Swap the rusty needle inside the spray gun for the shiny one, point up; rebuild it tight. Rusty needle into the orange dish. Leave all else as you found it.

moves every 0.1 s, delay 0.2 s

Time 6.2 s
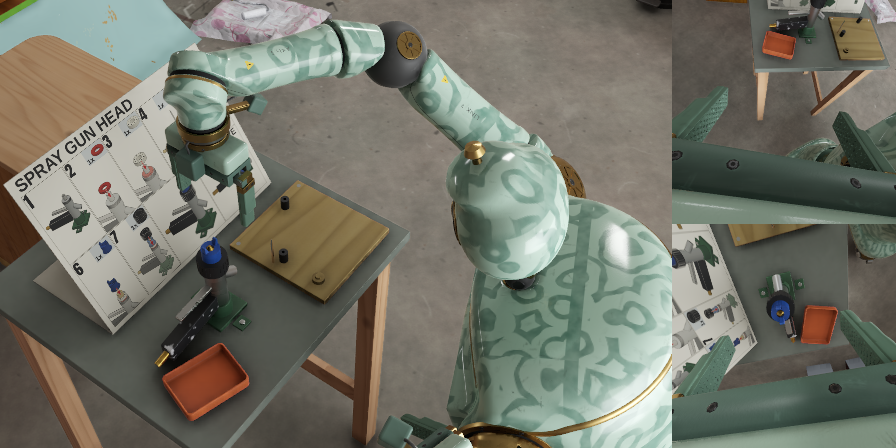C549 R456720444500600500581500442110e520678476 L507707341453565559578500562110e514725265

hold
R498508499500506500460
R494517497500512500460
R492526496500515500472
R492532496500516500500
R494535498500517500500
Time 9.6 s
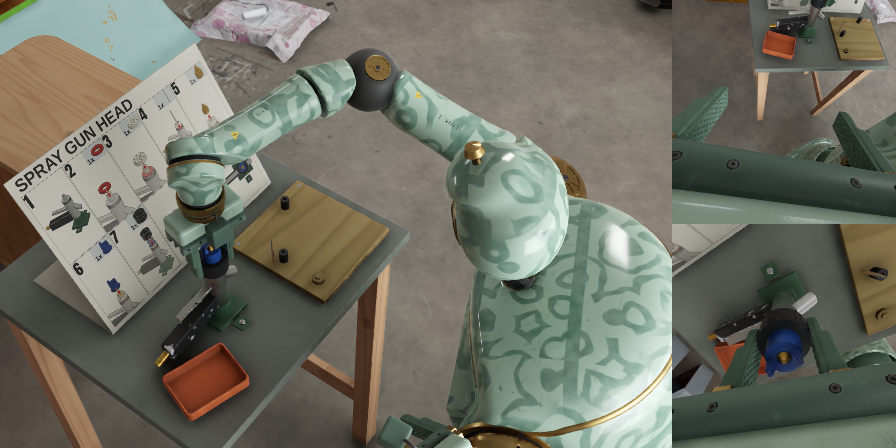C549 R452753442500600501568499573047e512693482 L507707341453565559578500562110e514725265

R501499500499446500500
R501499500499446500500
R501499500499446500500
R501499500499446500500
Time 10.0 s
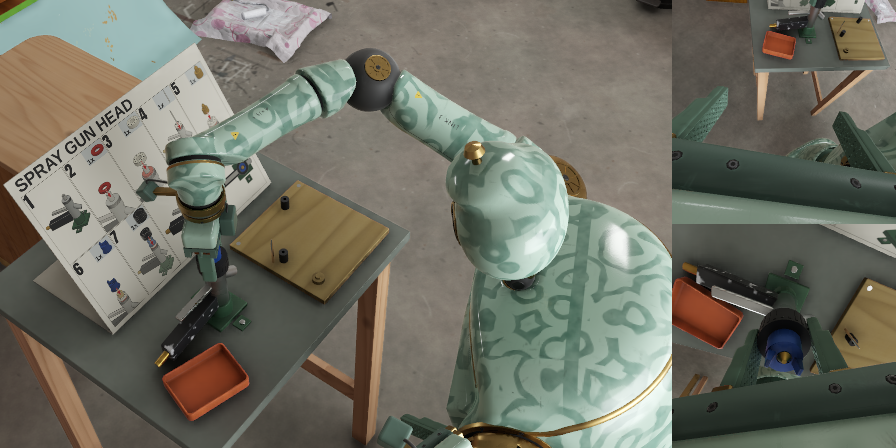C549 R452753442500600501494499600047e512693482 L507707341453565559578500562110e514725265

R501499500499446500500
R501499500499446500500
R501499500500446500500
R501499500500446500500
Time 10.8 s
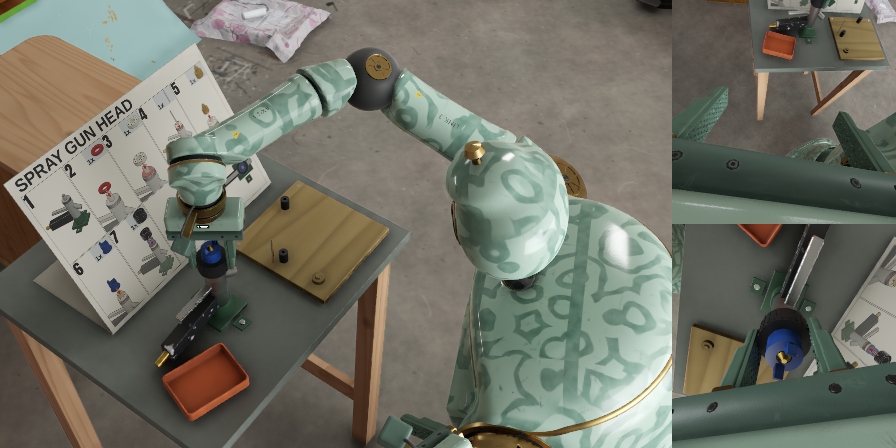C549 R452753442500600501401500488047e513693482 L507707341453565559578500562110e514725265

R501499500500446500500
R501499500500446500500
R501499500500458500500
R501499501500480500500
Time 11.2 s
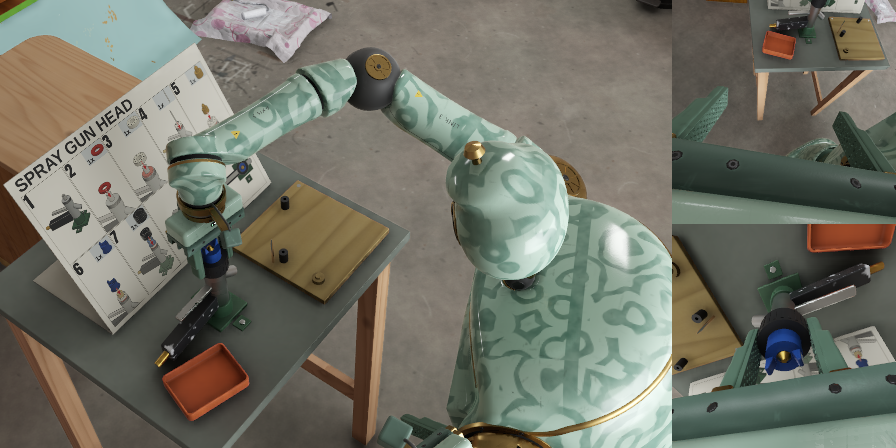C549 R452753442500600500440500420047e513693482 L507707341453565559578500562110e514725265

R501499501500495500500
hold
hold
R501499500500500500510
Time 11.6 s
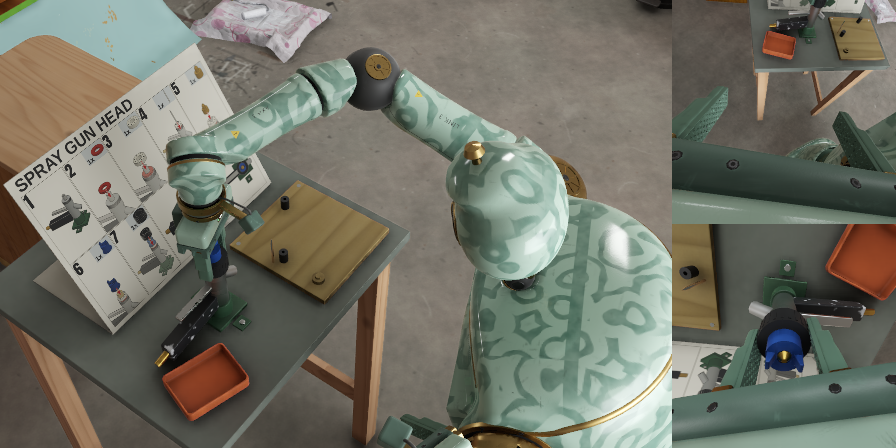C549 R452753442500600500475500403047e513693482 L507707341453565559578500562110e514725265

hold
hold
R500500500
R500500500500513500500
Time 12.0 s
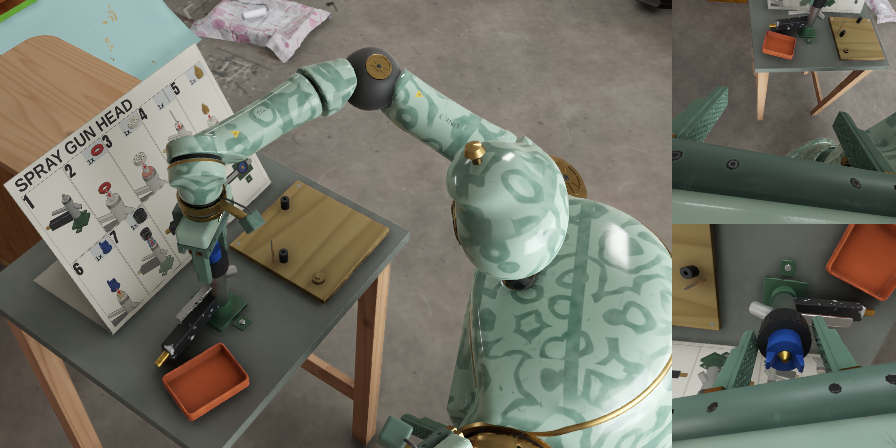C549 R452753442500600500475500403057e513693482 L507707341453565559578500562110e514725265

R501500500500535500500
R501499500500550500500
R500499500500555500500e500498498
R500500500500556500500
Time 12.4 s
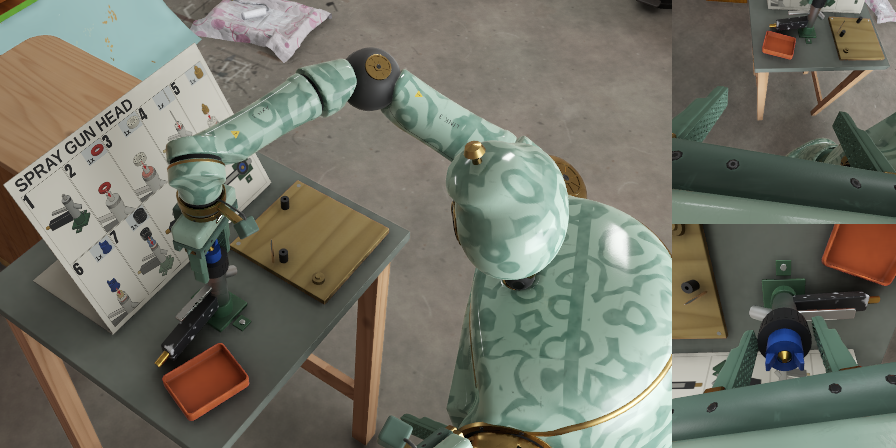C549 R452753442500600500452500412057e512693482 L507707341453565559578500562110e514725265

R501500500500556500500
R501499500500555500500
R501499500500556500500
R500500500500555500500
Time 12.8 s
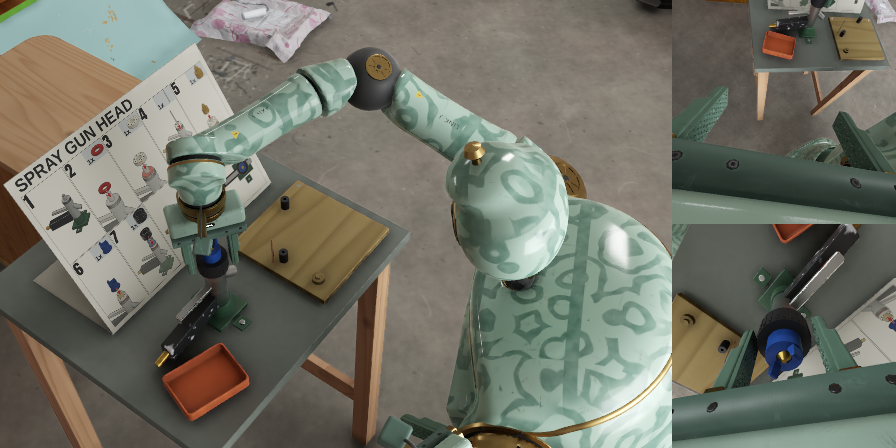C549 R452753442500600501403500476057e513693482 L507707341453565559578500562110e514725265

R500500500500555500500
R501499500500556500500
R501499500500556500500
R501500500500555500500
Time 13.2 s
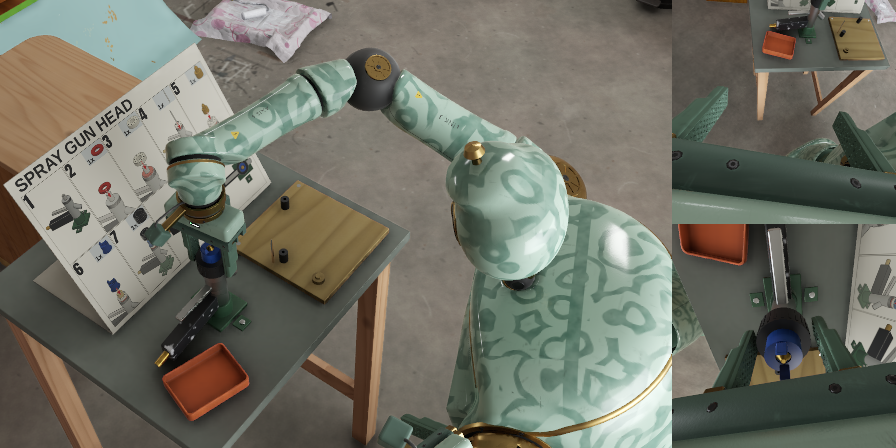C549 R452753442500600501417500556057e512693482 L507707341453565559578500562110e514725265

R500500500500555500500
R500499500500556500500e501498499
R501499499500556500500
R501499499500555500500
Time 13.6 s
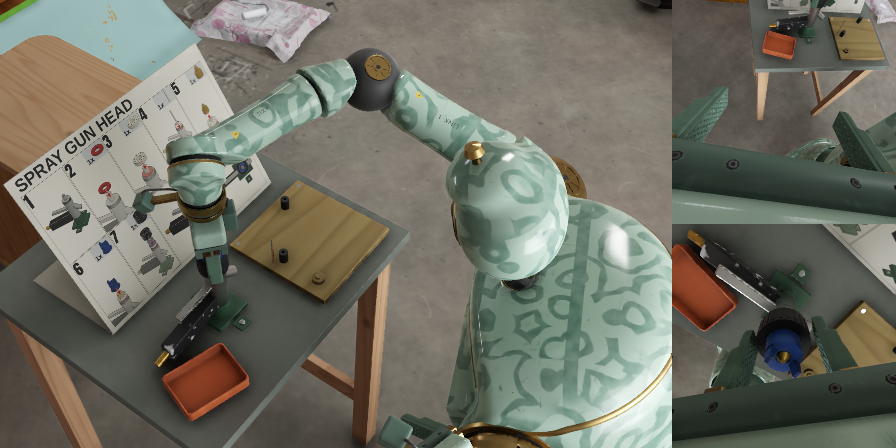C549 R452753442500600500486500599057e512694482 L507707341453565559578500562110e514725265

R501499500500555500500
R500500501500556500500
R500500500500555500500
R501500500500555500500
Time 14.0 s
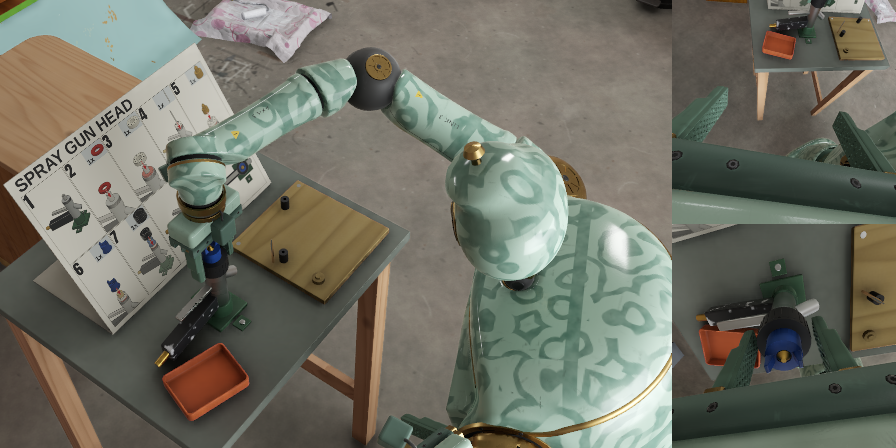C549 R452753442500600500565500576057e513693482 L507707341453565559578500562110e515725265

R501500500500555499500
R501499500500544499500
R501499500500521500500
hold
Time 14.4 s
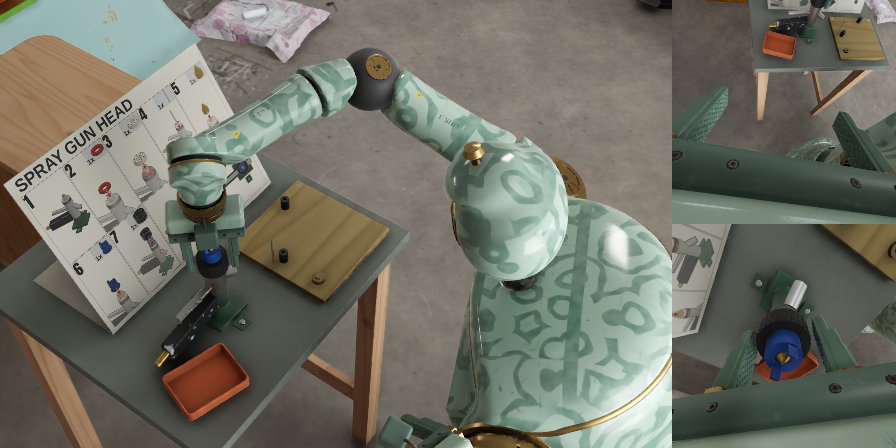C549 R452753442500600500600500503057e512693482 L507707341453565559578500562110e515725265

hold
R500500500500500500478
hold
hold
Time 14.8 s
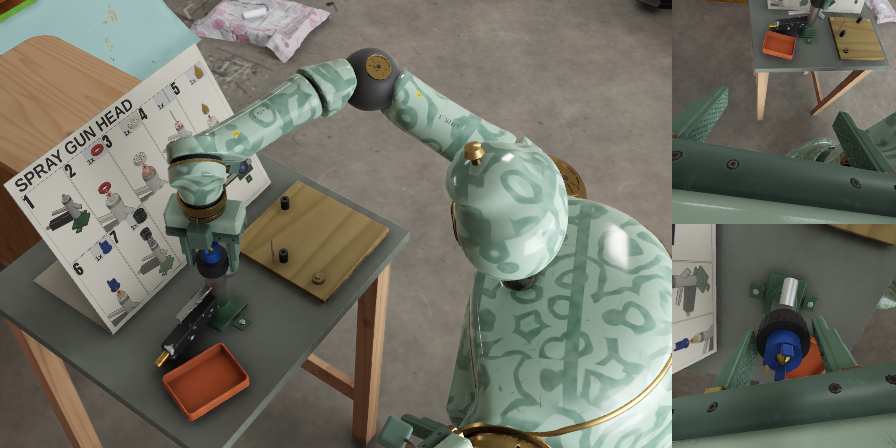C549 R452753442500600500599500485057e512693482 L507707341453565559578500562110e515725265

hold
R501499499500487500500
R501499499500465500500
R501499500500450500500
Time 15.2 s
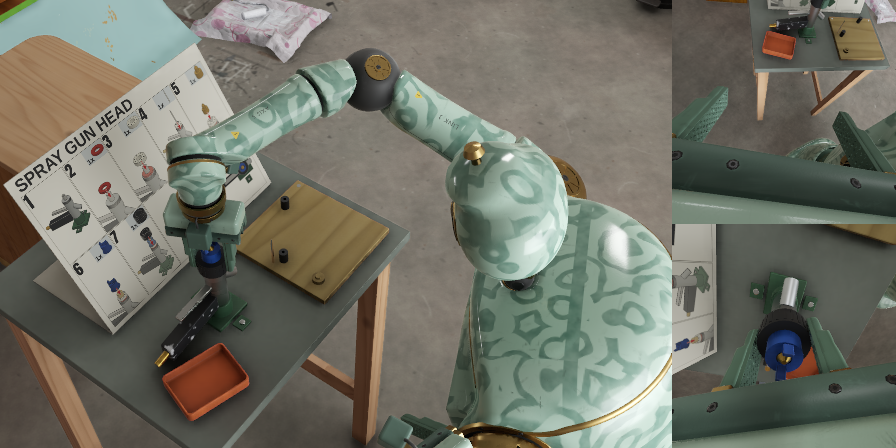C549 R452753442500600500599500484047e512694482 L507707341453565559578500562110e515725265

R501499500500445500500
R501499500500444500500
R501499499500444500500
R501499499500445500500
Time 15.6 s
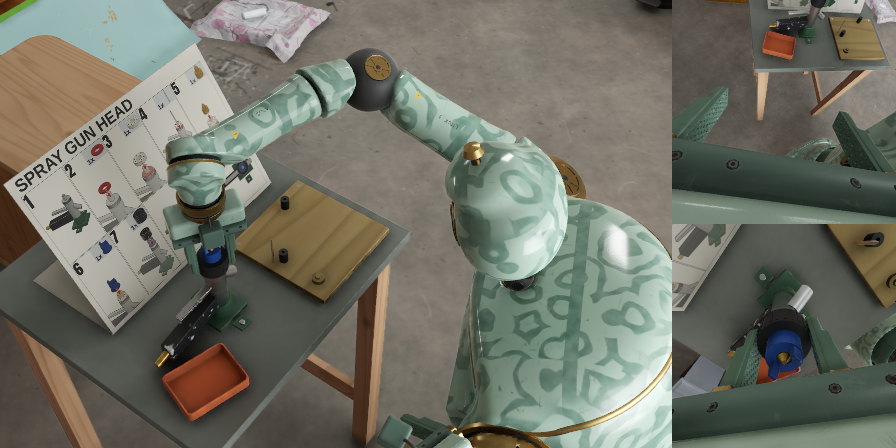C549 R452753442500600500588499548047e512693482 L507707341453565559578500562110e515725265

R501499499500445500500
R501499500500444500500
R501499500500444500500
R501499500500444500500
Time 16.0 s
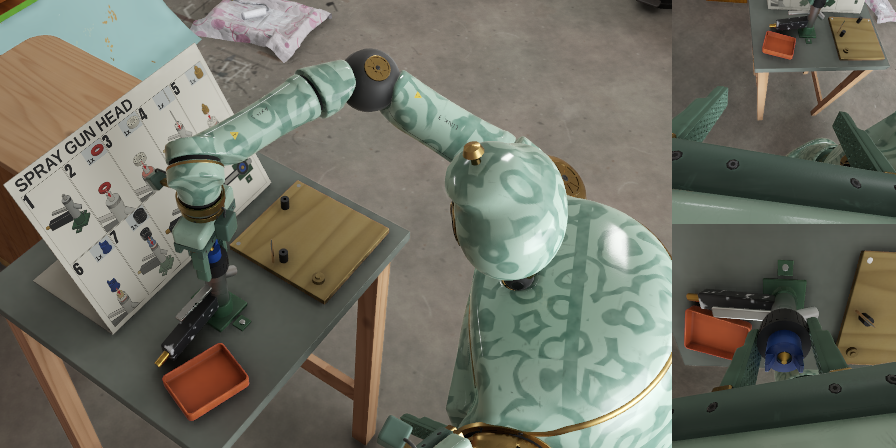C549 R452753442501600501523499597047e512693482 L507707341453565559578500562110e515725265

R501499500499444500500
R501499500499445500500
R501499500500445500500
R501499500499445500500
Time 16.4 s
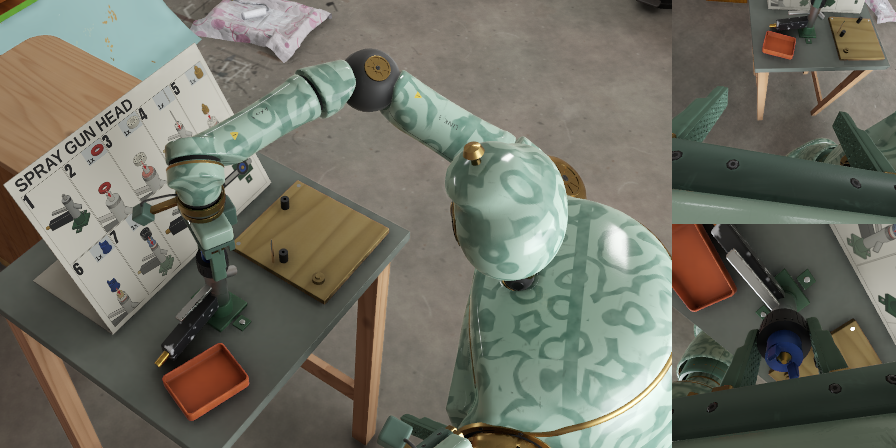C549 R452753442501600501443500582047e512693482 L507707341453565559578500562110e515725265

R501499500499444500500
R501499500500444500500
R501499500500444500500
R501500500499444500500
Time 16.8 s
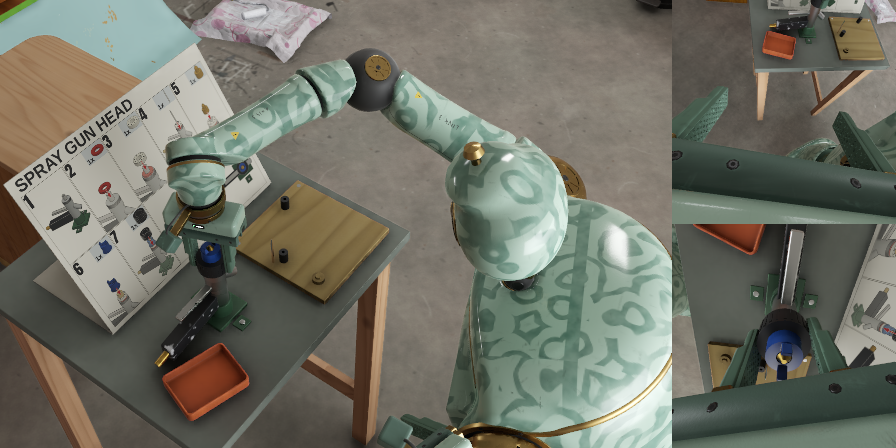C549 R452753441500600501401500513047e512693482 L507707341453565559578500562110e515725265

R501500500500444500500
R501500500500444500500
R501500500500445500500
R500500500500457500500
